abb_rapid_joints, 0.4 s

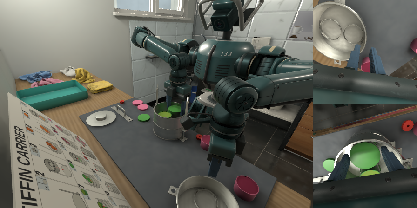R joints 111 15 -105 106 -72 76 -94, 371 2 109, -2 -1 -100, -1 100 -1, 70. L joints 109 44 -113 84 -75 83 -29, 526 273 109, 0 0 -100, -90 -43 0, 22. Torso joints 345. Base. Camera 815 368 433, -59 -66 -47, -75 66 1
T_ROB_R: MoveAbsJ [110.7,14.6,-104.8,105.8,-71.9,76.4,-94.0], vmax, fine, tool0;
T_ROB_R: g_MoveTo 70.2;
T_ROB_L: MoveAbsJ [109.2,44.4,-112.7,84.0,-75.2,82.8,-28.7], vmax, fine, tool0;
T_ROB_L: g_MoveTo 21.9;
Set_torso [345.2];
Set_base [0.0,0.0,0.0];

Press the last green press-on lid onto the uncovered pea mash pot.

T_ROB_R: MoveAbsJ [112.6,15.3,-102.6,105.4,-69.6,78.7,-94.5], vmax, fine, tool0;
T_ROB_R: g_MoveTo 77.3;
T_ROB_L: MoveAbsJ [109.2,44.5,-112.7,84.0,-75.2,82.9,-28.7], vmax, fine, tool0;
Set_base [-0.1,0.1,0.0];
